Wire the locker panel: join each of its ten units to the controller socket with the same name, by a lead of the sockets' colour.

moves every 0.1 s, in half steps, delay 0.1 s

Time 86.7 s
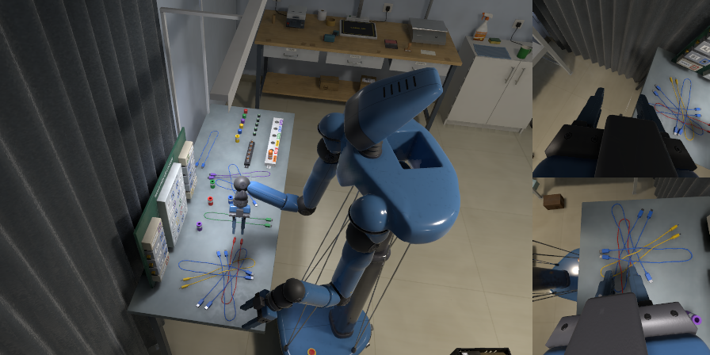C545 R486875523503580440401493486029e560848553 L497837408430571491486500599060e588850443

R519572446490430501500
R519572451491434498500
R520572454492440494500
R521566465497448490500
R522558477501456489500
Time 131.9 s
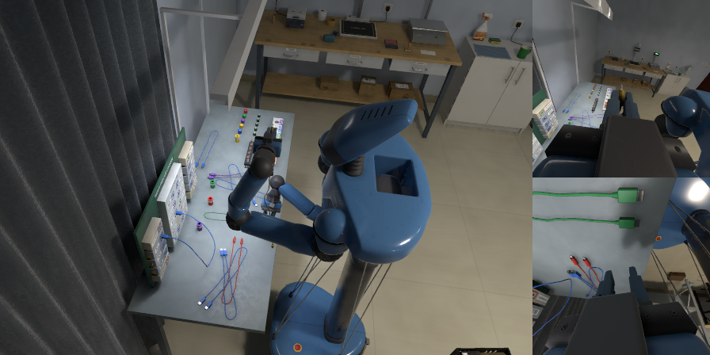C545 R519900564482589458598520501029e596873551 L516728539516512598599498484011e488798490

hold
hold
hold
hold
hold
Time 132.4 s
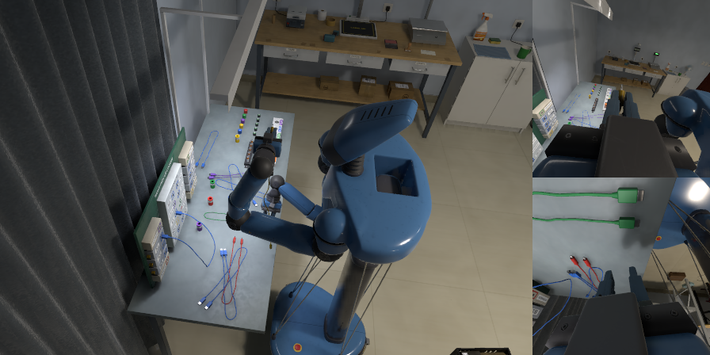C545 R519900564482589458598520501029e596873551 L516728539516512598599498484011e488798490

hold
hold
hold
hold
hold
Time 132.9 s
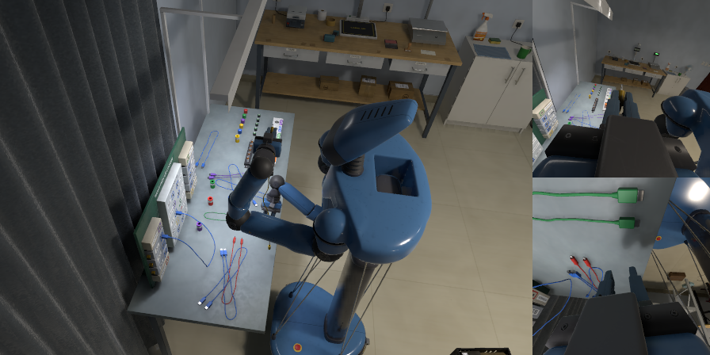C545 R519900564482589458598520501029e596873551 L516728539516512598599498484011e488798490

hold
hold
hold
hold
hold
